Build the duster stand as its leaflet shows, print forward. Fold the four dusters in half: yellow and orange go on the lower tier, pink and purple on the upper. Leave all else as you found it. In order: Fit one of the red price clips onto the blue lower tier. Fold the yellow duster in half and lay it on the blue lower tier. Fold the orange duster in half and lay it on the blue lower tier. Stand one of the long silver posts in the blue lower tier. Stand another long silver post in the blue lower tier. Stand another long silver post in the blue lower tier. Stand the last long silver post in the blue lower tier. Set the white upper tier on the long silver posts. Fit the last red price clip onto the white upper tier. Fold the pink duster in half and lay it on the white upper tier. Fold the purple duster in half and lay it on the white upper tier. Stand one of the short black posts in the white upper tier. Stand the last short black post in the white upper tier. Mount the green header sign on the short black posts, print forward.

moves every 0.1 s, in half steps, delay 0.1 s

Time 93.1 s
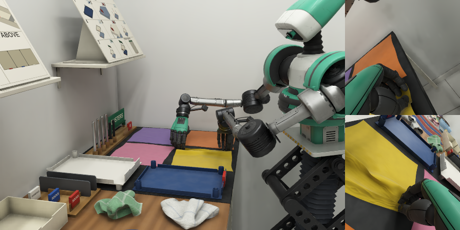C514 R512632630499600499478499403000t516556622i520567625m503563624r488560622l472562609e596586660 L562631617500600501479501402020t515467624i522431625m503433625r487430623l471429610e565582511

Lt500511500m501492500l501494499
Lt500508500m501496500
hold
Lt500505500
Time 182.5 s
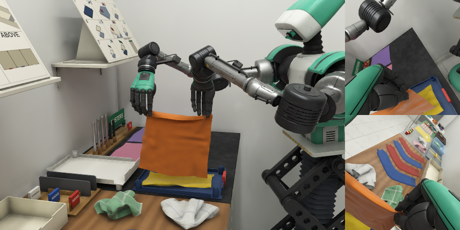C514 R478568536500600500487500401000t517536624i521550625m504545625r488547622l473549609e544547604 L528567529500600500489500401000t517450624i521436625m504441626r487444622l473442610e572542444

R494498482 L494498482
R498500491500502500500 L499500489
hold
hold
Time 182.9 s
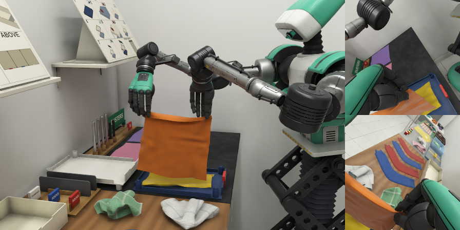C514 R478568532500600500486500401000t517536624i521550625m504545625r488547622l473549609e544544599 L527567525500600500489500401000t517450624i521436625m504441626r487444622l473442610e574542442

hold
hold
hold
hold
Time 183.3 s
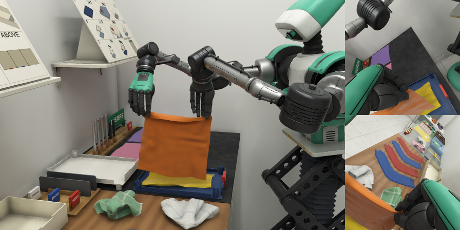C514 R478568533500600500486500401000t517536624i521550625m504545625r488547622l473549609e544544599 L527567525500600500489500401000t517450624i521436625m504441626r487444622l473442610e574542442

hold
hold
hold
hold
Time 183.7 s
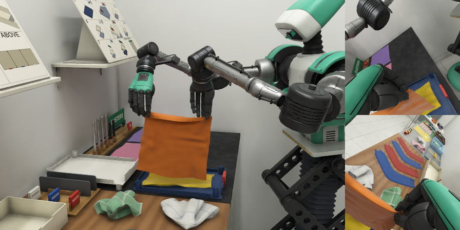C514 R478568533500600500486500401000t517536624i521550625m504545625r488547622l473549609e544544599 L527567525500600500489500401000t517450624i521436625m504441626r487444622l473442610e574542442

hold
hold
hold
hold
R501504498 L500502500
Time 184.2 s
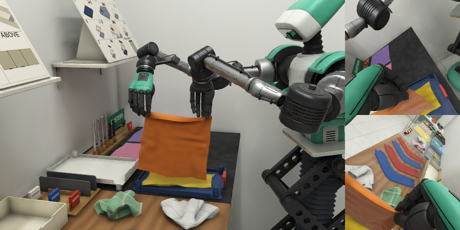C514 R478568533500600500486500401000t517536624i521550625m504545625r488547622l473549609e544544600 L527567525500600500489500401000t517450624i521436625m504441626r487444622l473442610e574542442

R501510496 L501508498
R500516494 L501514496
R500520494 L501518496
R502524494 L503522497
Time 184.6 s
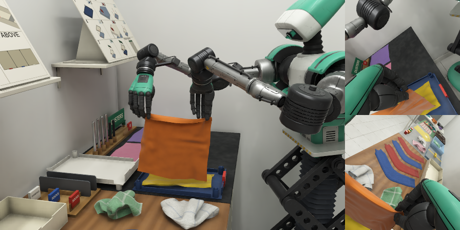C514 R478570532500600500486500401000t517536624i521550625m504545625r488547622l473549609e544545599 L527568525500600500488500401000t517450624i521436625m504441626r487444622l473442610e575542442

R501528496 L502524499
R501532498 L502526507
R500536500 L504530516
R502536509 L506530524
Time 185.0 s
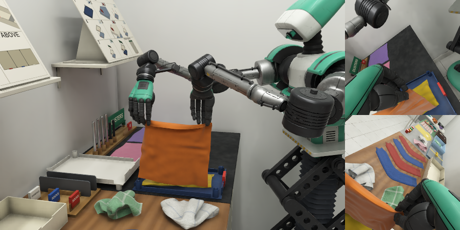C514 R478576531500600500486500401000t517536624i521550625m504545625r488547622l473549609e545549599 L527573525500600500489500401000t517450624i521436625m504441626r487444622l473442610e575544441

R504534518e501524527 L504526530
R505530528 L504526530
R505528535 L506526531
R506528533 L505526528e491504510
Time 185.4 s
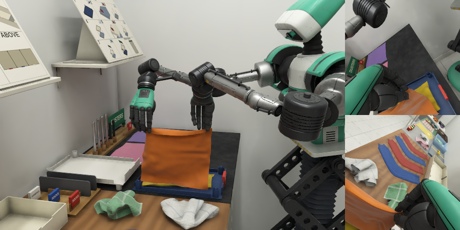C514 R478583534500600501486501401000t517536624i521550625m504545625r488547622l473549609e545554604 L528579531500600500488500401000t517450624i521436625m504441626r487444622l473442610e573547443

R506528531 L505526526
R505528528 L505526526
R504530530 L505528526
R505530528 L505526528
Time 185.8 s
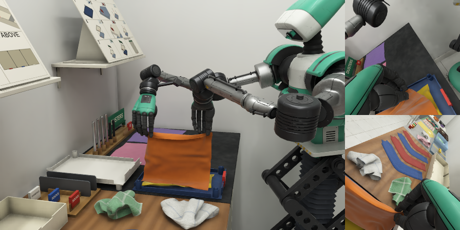C514 R479589541500600500486500401000t517536624i521550625m504545625r488547622l473549609e546559610 L529585536500600500489500401000t517450624i521436625m504441626r487444622l473442610e571548446

R504530530 L505526528
R504530530 L505526528
R504528530 L505526526
R506526531 L505524528
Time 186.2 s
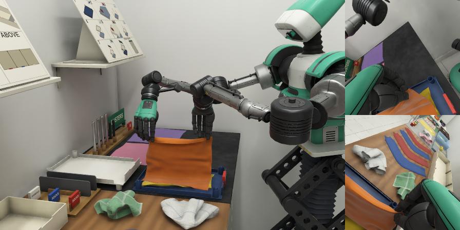C514 R480595547500600500486500401000t517536624i521550625m504545625r488547622l473549609e548563615 L530591542500600500488500401000t517450624i521436625m504441626r487444622l473442610e569551449

R506526531 L505524528
R504526532 L505522528
R504524532 L504522530
R506524533 L506522531
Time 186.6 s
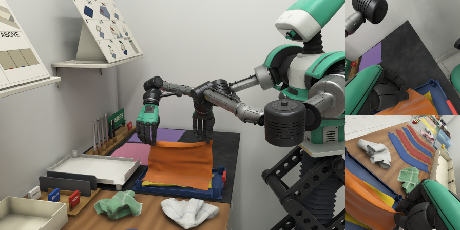C514 R481601553500600500486500401000t517536624i521550625m504545625r488547622l473549609e551567620 L531596548500600500488500401000t517450624i521436625m504441626r487444622l473442610e566553452

R506524533 L506522531e487504519
R504522530 L507518529
R503518526 L504516524
R505514522 L503514519
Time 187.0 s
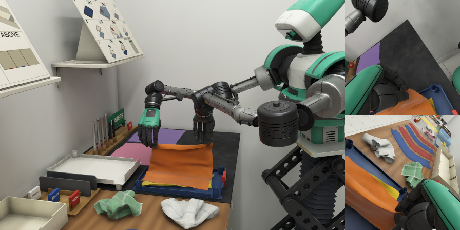C514 R482606560500600500486500401000t517536624i521550625m504545625r488547622l473549609e553570625 L532600554500600500488500401000t517450624i521436625m504441626r487444622l473442610e564555456

R504512518 L504510518
R502508515 L503508513
R501506511 L502506509
R502502507
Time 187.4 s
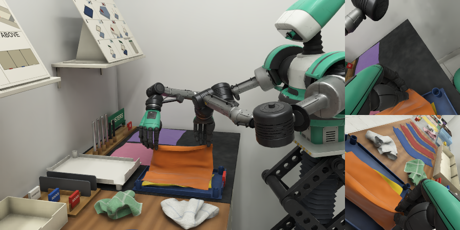C514 R482609564500600500486500401000t517536624i521550625m504545625r488547622l473549609e554572628 L532603558500600500489500401000t517450624i521436625m504441626r487444622l473442610e562556459

hold
hold
hold
R499500496 L499500496
R498502493 L498500491
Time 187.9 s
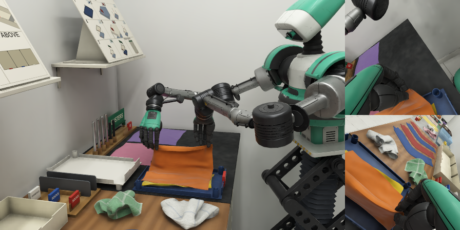C514 R483609565500600500486500401000t517536624i521550625m504545625r488547622l473549609e555572628 L532603558500600500489500401000t517450624i521436625m504441626r487444622l473442610e562556459

R497502489 L498500483
R497504487 L495500478
R496506484 L493502471
R496508482 L492504467
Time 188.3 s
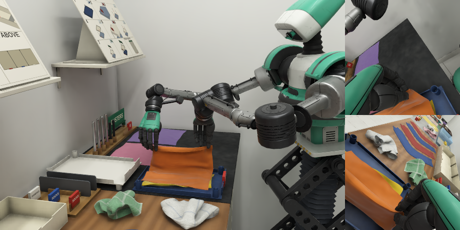C514 R482610563500600501486501401000t517536624i521550625m504545625r488547622l473549609e554572626 L532603555500600500488500401000t517450624i521436625m504441626r487444622l473442610e564556457

R495510478498498499500 L492508461
R496514476 L491512456
R494516476500500500500 L489518456
R494518478 L490522458
